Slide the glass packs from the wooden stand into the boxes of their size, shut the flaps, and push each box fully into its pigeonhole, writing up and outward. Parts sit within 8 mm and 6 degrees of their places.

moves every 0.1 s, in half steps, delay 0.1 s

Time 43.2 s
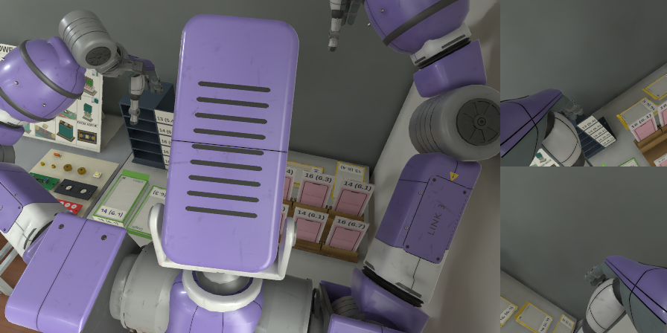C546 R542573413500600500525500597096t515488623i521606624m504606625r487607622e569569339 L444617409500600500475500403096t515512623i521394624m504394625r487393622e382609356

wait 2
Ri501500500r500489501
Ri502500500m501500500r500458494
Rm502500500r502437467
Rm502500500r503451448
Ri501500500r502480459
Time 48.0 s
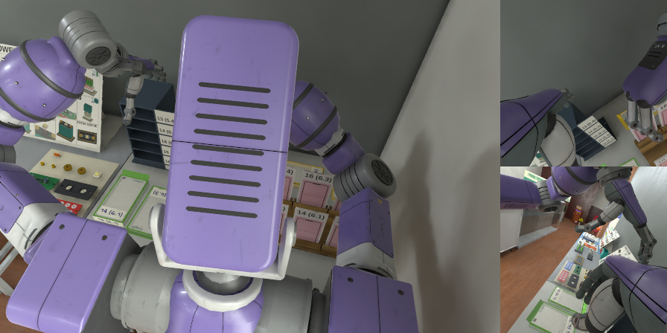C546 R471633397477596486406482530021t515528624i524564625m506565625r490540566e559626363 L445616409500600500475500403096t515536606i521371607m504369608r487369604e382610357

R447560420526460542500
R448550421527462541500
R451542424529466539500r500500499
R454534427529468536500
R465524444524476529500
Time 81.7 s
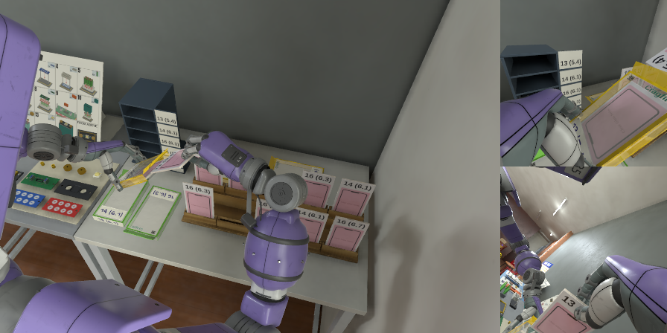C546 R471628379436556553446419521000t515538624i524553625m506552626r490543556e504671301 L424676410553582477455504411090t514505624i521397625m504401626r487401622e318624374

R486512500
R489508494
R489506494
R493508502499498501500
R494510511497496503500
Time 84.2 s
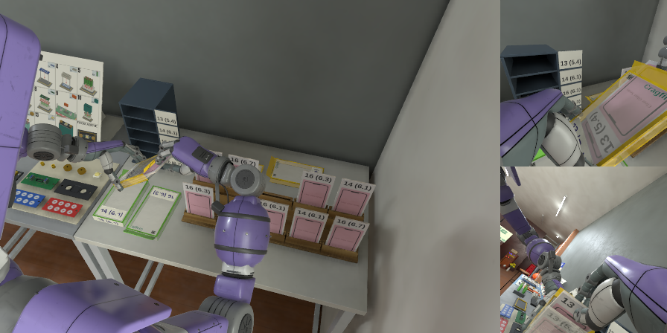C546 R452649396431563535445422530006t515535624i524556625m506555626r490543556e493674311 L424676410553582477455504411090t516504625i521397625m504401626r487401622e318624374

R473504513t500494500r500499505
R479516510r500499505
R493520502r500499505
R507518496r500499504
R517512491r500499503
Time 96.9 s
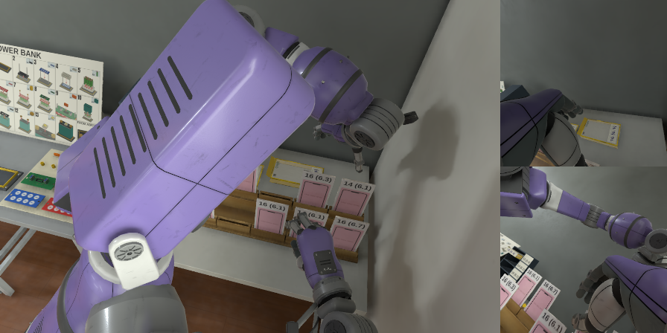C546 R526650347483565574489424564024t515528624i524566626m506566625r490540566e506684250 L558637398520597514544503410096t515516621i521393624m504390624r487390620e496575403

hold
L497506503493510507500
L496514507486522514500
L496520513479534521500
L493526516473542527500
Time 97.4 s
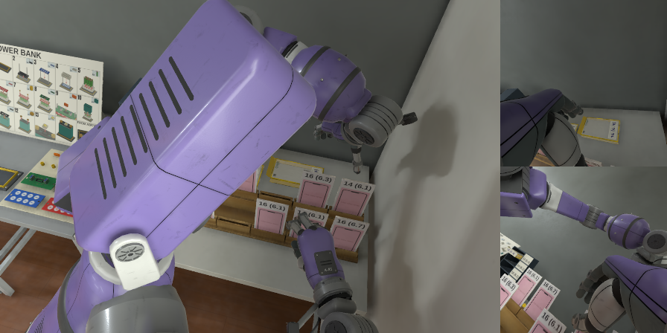C546 R527650347483564574489424564024t515528624i524566626m506566625r490540566e506684250 L557639399516598507536501407096t515516621i521394624m504390624r487390620e494576405

L493530516472546529500
L493530516471546530500
L495530514471546530500
L495532514471546530500e500522511
L493534513471548530500
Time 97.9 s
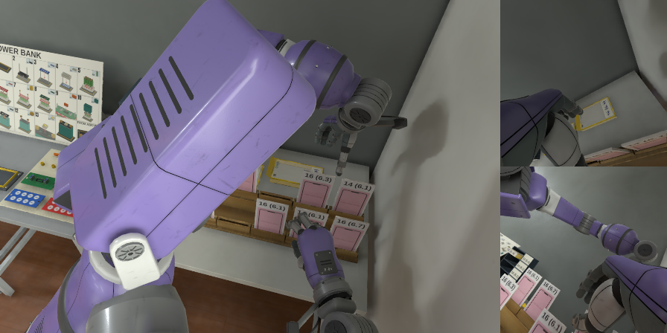C546 R527650347483565574489424564024t515528624i524566626m506566625r490540566e506684250 L554646402485597480497479402096t515516621i521394624m504390624r487390620e491583413

L493532513471550530500
L492532514471550527500
L489532514471550524500
L486532514469552520500
L485532516468552516500
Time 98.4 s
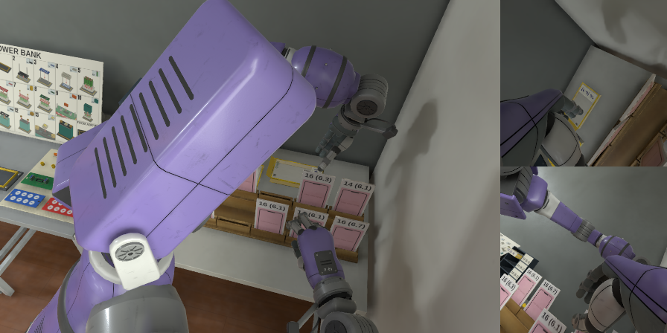C546 R527650347483565574489424564024t515528624i524566626m506566625r490540566e506684250 L551655405448580470465448422096t515516621i521394624m504390624r487390620e493591414

L483532517468554513500e502526507
L480530517468554510500
L479526519466552506500
L476528519465554502500
L475526520463552498500
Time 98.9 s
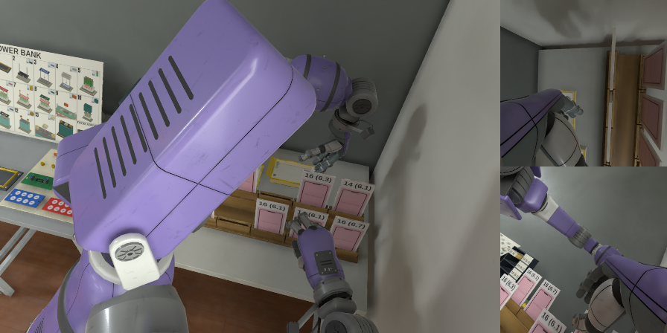C546 R527650347483565574489424564024t515528624i524566626m506566625r490540566e506684250 L545663410426565480443425467096t515516621i521394624m504390624r487390620e493600417

L473524522463550495500
L471522522463550495500
L469522523463552495500
L469524523463552492500e487520510
L469524523465552491500
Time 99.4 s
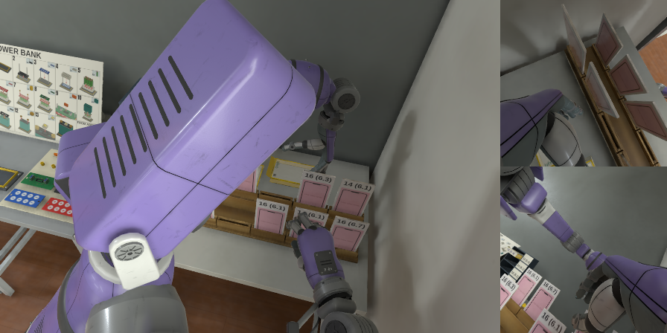C546 R527650347483565574489424564024t515528624i524566626m506566625r490540566e506684250 L537669416423563495438426525096t515516621i521394624m504390624r487390620e488608422

L466526526464552488500
L465526524467552485500
L464526526470552482500
L462526525470550479500
L459528527469550475500i500496498
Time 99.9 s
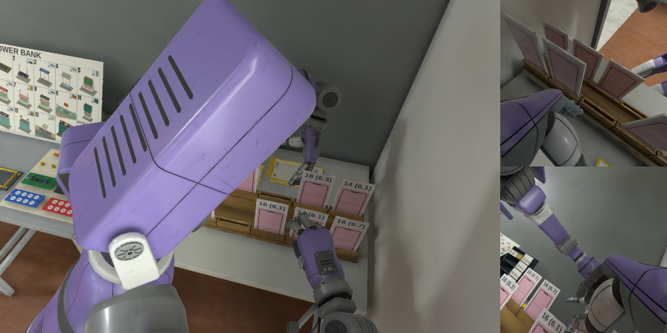C546 R527650347483565574489424564024t515528624i524566626m506566625r490540566e506684250 L528677424433574510455449573096t515516621i521394624m504390624r487390620e482614425

L458528529471548472500
L455528532473548468500e449508518
L455528532474548464500e449504518
L455530532474546464500
L455532532474544464500
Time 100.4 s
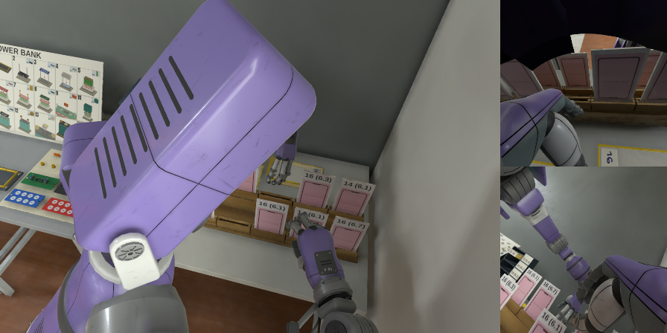C546 R527650347483565574489424564024t515528624i524566626m506566625r490540566e506684250 L517685432464592512486482597096t515516621i521394624m504390624r487390620e469617430

L457534533476542465500
L458538532477540466500
L471542522483530475500
L483542512491518486500
L494526506496508493500
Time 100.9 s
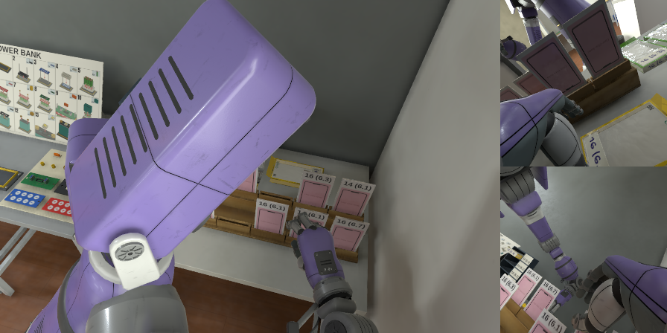C546 R527650347483565574489424564024t515528624i524566626m506566625r490540566e506684250 L507696439496600498520503598096t515516621i521394624m504390624r487390620e460622431

L499508501500502497500
hold
hold
L500522500
L500542500
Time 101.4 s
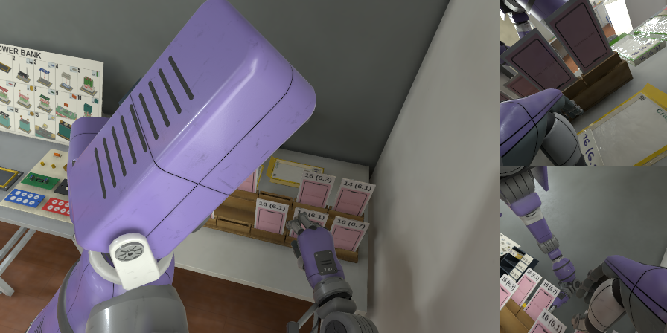C546 R527650347483565574489424564024t515528624i524566626m506566625r490540566e506684250 L507699440499600497524503597096t515516621i521394624m504390624r487390620e460623431

L500542500
L500530500
L500520500
L500514500
hold
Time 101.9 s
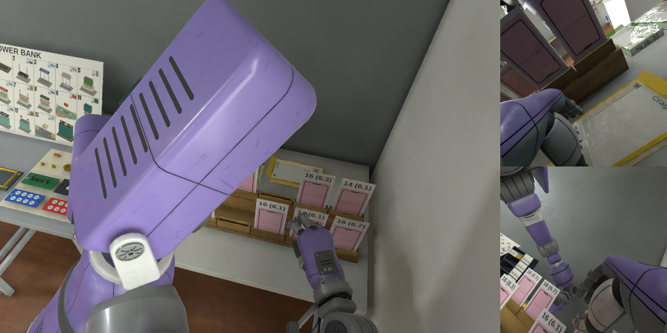C546 R527650347483565574489424564024t515528624i524566626m506566625r490540566e506684250 L506708440499600497524503597096t515516621i521394624m504390624r487390620e464628430

hold
hold
Lt500495503i500507502m500506502r501506501
Lt500489504i500512502m500512502r501512501
Lt500488503i500511500m500512501r500511501
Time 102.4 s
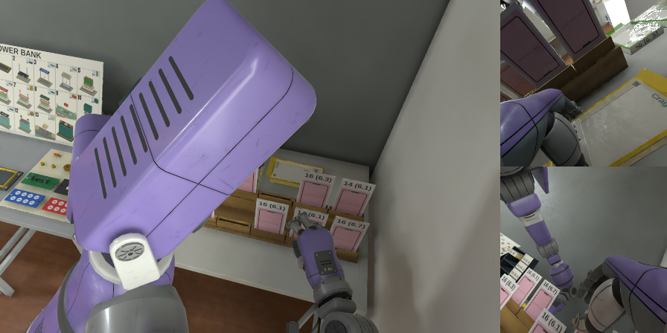C546 R527650347483565574489424564024t515528624i524566626m506566625r490540566e506684250 L506709440499600497524503597096t515515622i521400626m504393625r488394621e464628429

Lt500499500i500495499m500511500r500507501
Lt500493502i500499500m500499500r500501500
Lt500479504i500510503m500501501
Lt501461504i499521504m500506501
Lt501459502i499523503m500510500r500501500
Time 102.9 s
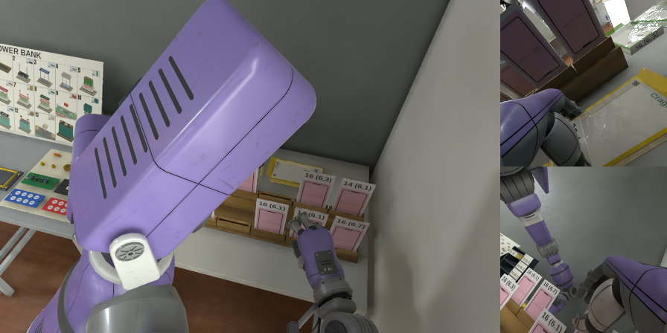C546 R527650347483565574489424564024t515528624i524566626m506566625r490540566e506684250 L506709440499600497524503597093t515508624i521399626m504402626r488401621e464628429

Lt502457502i499526502m500515499r500509501
Lt502459501i500527501
L500490500r500509501
L500466500t501458501i500523501
L504436496501500501500e480466509
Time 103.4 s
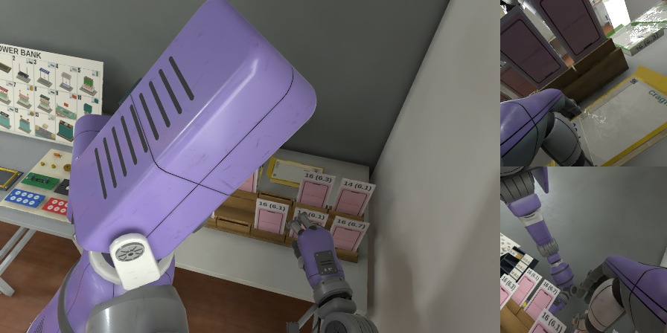C546 R527650347483565574489424564024t515528624i524566626m506566625r490540566e506684250 L507707440499600497524503597089t516507624i521403626m504403625r487402621e463627430

L508410491503496503500e473456510
L514392486506492506500e472456509
L518388479509490508500t498458501r501508501
L524390476511488508500
L525390477510486510500
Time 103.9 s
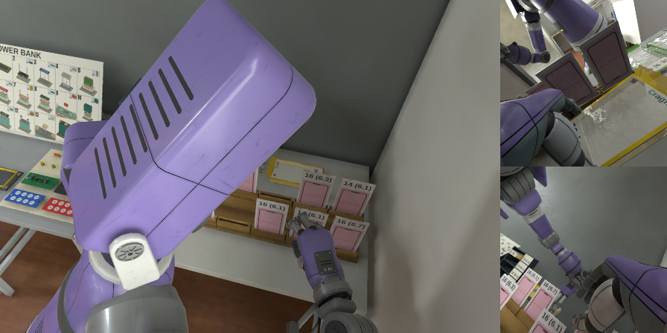C546 R527650347483564574489424564024t515528624i524566626m506566625r490540566e506684250 L510680436495600503518498598089t516507624i521403626m504403625r488402621e456617432

L529390473504480510500
L538398470500470511500
L546410467493460513500e532474495
L552434467483454512500e531480494
L553458468479448510500t499459502e524492495
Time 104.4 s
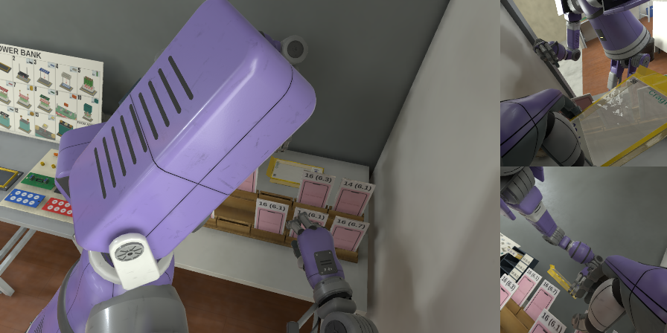C546 R527650347483564574489424564024t515528624i524566626m506566625r490540566e506684250 L520652428484599500490498600089t515507624i521403626m504403625r488402621e459610432

L551476471476446510500e511502497
L546482470473446507500e497504500
L546484464473448507500
L546474453475448506500
L545466443476452505500
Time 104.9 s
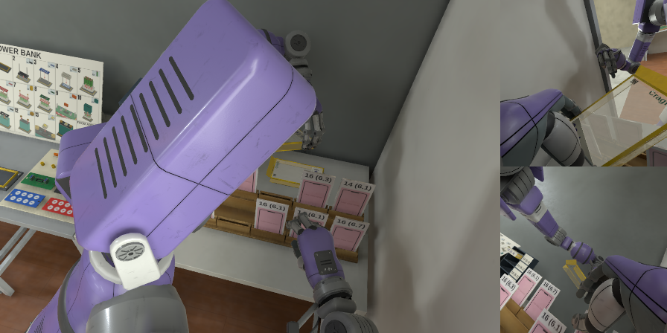C546 R527650347483565574489424564024t515528624i524566626m506566625r490540566e506684250 L534645417483594469443517581090t515508624i521403626m504403626r488402621e462609431

L536464443480462503500
L525470452487476502500t498459502r500508501
L512480467492486500500
L505492486
hold
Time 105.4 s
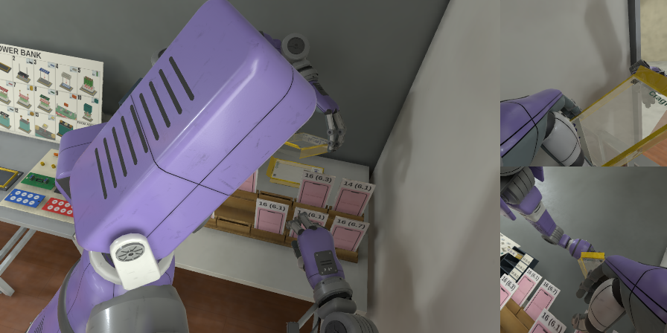C546 R527650347483565574489424564024t515528624i524566626m506566625r490540566e506684250 L541637405491588453424524561090t514508624i521403626m504403625r487402621e458610432

hold
hold
B499500502
B497500508
Lt500460502 B494500518
B491500527
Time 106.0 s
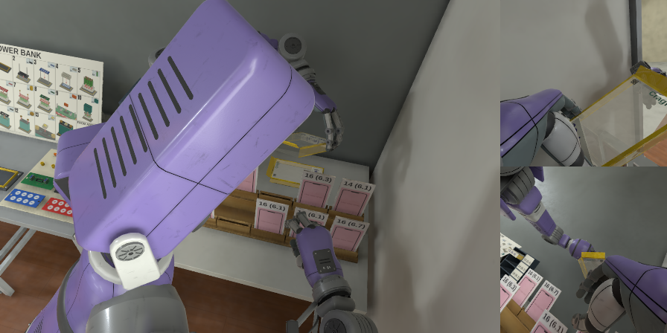C546 R525650348482565574488424563024t515528624i524566626m506566625r490540566e506684251 L539637406492588453423525559090t514508624i521403626m504403625r487402621e456610432

B488500536
B486500544
B483499551
B481499557
B479499565
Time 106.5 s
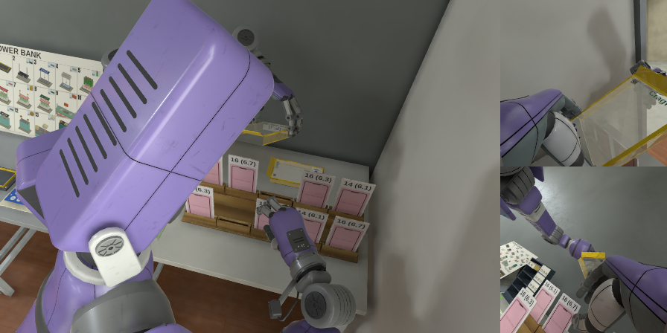C546 R510650357470565570478424561024t515528624i524566626m506566625r490540566e507684257 L514637416500588452415525546090t514508624i521403626m504403625r487402621e431610429

B477499571
B476499572
B475499576
Lt500461502 B475498578
B474498580
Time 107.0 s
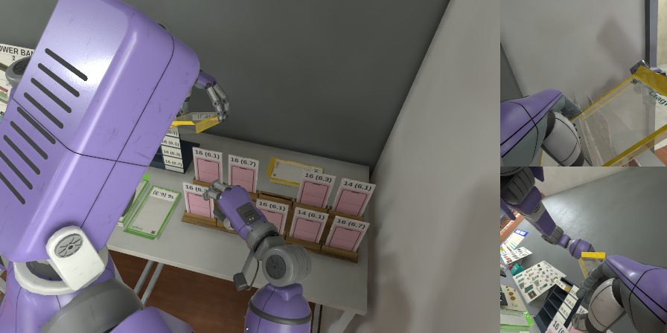C546 R481650366451565559462424552024t515528624i524566626m506566625r490540566e506684269 L468637425513588454405525521090t514508624i521403626m504403626r487402621e386610414

B474498579
B474498580
B475499577
B476499573
B478499568
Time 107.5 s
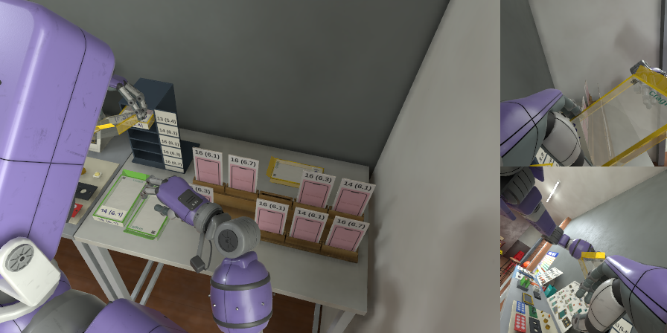C546 R448650367436565542448424538024t515528624i524566626m506566625r490540566e501684282 L419637418526588460404525491090t515508624i521403626m504403626r487402621e343610383

B480499563
Lt501462503m500514500 B482499557
B483499551
B486500542
B489500534
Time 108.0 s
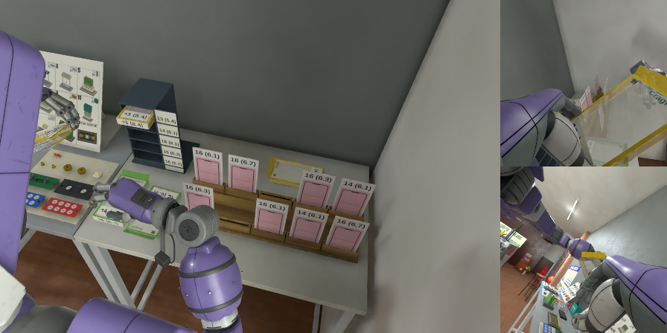C546 R425650360428565527441424526024t515528624i524566626m506566625r490540566e495684290 L385637404534588467408525470091t515509624i521403626m504403626r487403622e318610352

Lt499462503 B492500526
B495500516
B497500508
hold
L500500500
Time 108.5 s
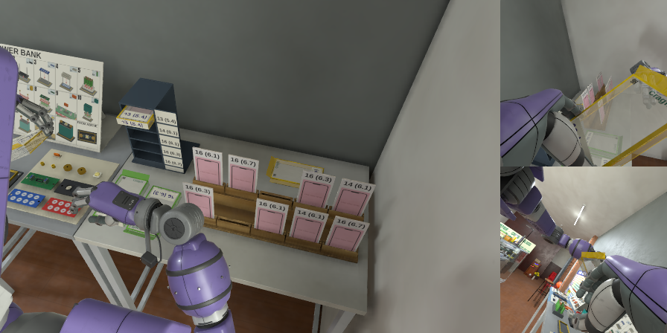C546 R418650358427565521439424521024t515528624i524566626m506566625r490540566e492684293 L375637399537588469410525464091t515509624i521403626m504403626r487403622e310610339

hold
hold
hold
R527494501494508497500 L508514497497490509500
R557490502490520493500 L520530494493476518500
R588490507483530489500 L534544491490464527500
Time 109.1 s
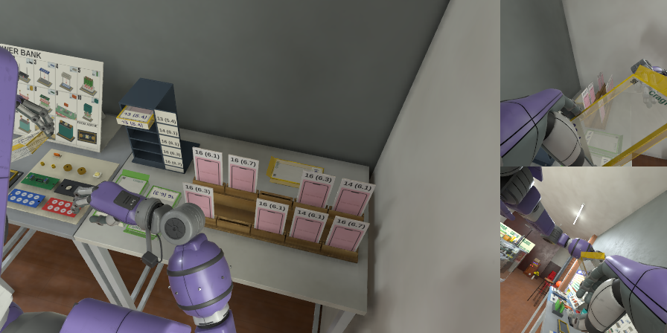C546 R420650358428565522439425524024t515528624i524566626m506566625r490540566e494684292 L375638398535589469411522461091t515509624i521403626m504403626r487403622e310610339

R606492517477536486500 L545556491489456531500
R618496528476542485500e563470486 L558570498486446528500
R616500535476544482500e555468492 L568578508486444517500
R616502538476544482500e554462499 L577582519486446500500
R618504540474544481500e552458504 L585582530487448485500
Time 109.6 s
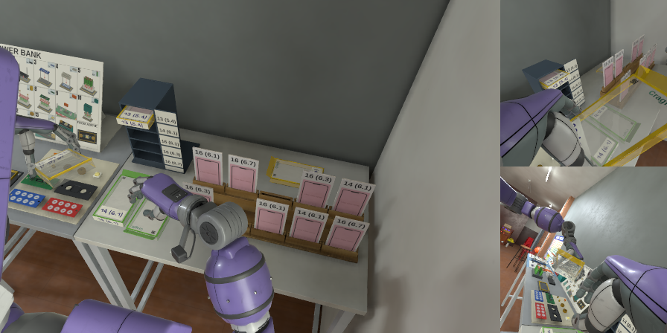C546 R449649364447579530445441559024t515528624i524566626m506566625r490540566e510677288 L388655398526592471434495425091t515509624i521403626m504403626r487403622e310610339

R615506540473544482500e545458511 L585578536488454472500
R617504544476544482500 L581570537491462463500
R615506542476544482500 L561556532497472466500
R618506542474544481500 L543540525500480475500
R618508542474546481500 L523520514500488486500
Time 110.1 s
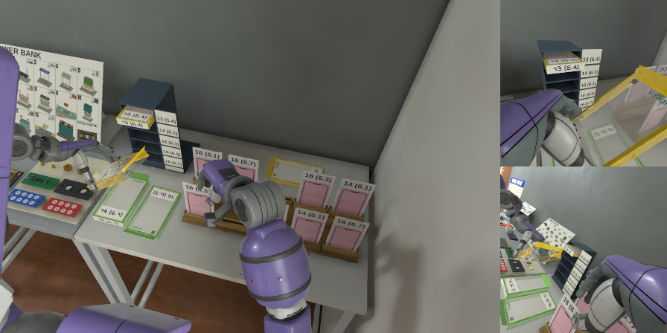C546 R483651375473593525469467589024t515528624i524566626m506566625r490540566e523665291 L411674407557579478466498406091t515509624i521403626m504403626r487403622e319616349

R615514542474546481500 L506508506500496494500
R609528537473550482500
R597546527473552485500
R565570513477544489500
R534586502484530493500
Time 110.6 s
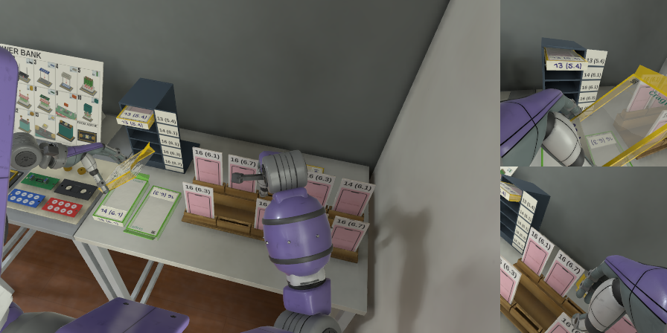C546 R514657385496600507510494599024t515528624i524566626m506566625r490540566e528654298 L414676409563575480470500404091t515509624i521403626m504403626r487403622e320618351

R510582498493516496500 L500500500t498462503i499523502m501514500r501508501
R499560499
R497534500
hold
hold
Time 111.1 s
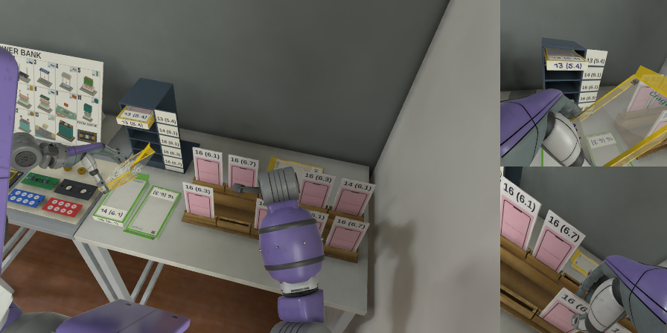C546 R519674385500600500525500597024t515528624i524566626m506566625r490540566e526659295 L414676409563575480470500404091t515509624i521403626m504403626r488403622e320618351

hold
Rt500504500i500493499m500495500
hold
Rt500504500i500494500m500495500
Rt500503500i500496500m500495500
Rt500503500i500495500m500495500
